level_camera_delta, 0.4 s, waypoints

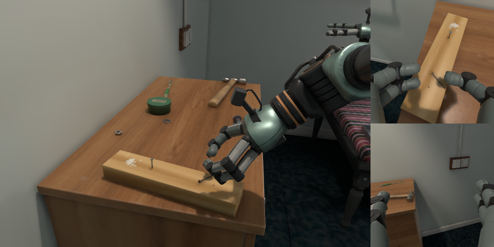R 562 139 1104, -90 7 44, 44 -1 90, 126, tips 0 -75 146, 12 74 147, -12 74 147. L 45 280 409, -75 66 5, 6 -1 100, 32, tips 0 25 130, 12 -24 131, -12 -24 131. Camera 1311, 1 44 90, 100 -1 0

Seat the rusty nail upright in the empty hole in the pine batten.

R500500500 L496504500500480474501t500500500i500500500m500500500
